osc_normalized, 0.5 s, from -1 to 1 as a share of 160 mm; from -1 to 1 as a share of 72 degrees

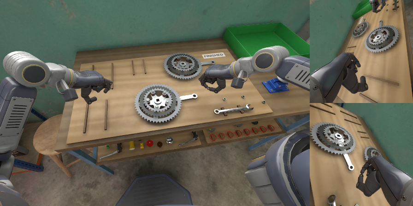R 450 -290 70, 0 0 -100, 78 62 0, 3, tips 18 33 107, 18 57 108, 7 45 63, -10 43 56, -22 42 51. L 451 144 101, 0 0 -100, -64 77 0, 19, tips 17 -23 106, 17 -71 108, 6 -44 74, -10 -40 66, -21 -39 60. Base. Camera 103 -11 534, 55 -8 -83, -15 -99 0

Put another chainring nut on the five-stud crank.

[0.130, 0.688, 0.000, -0.005, -0.001, 0.078, 1.00, 0.000, 0.000, 0.000, 0.000, 0.000, 0.000, 0.000, 0.000, 0.000, 0.000, 0.000, 0.000, 0.000, 0.000, 0.000, 0.000, 0.002, 0.000, 0.000, 0.000, 0.000, 0.60, 0.000, 0.000, 0.000, 0.000, 0.000, 0.000, 0.000, 0.000, 0.000, 0.000, 0.000, 0.000, 0.000, 0.000, 0.000, 0.000, 0.000, 0.000]
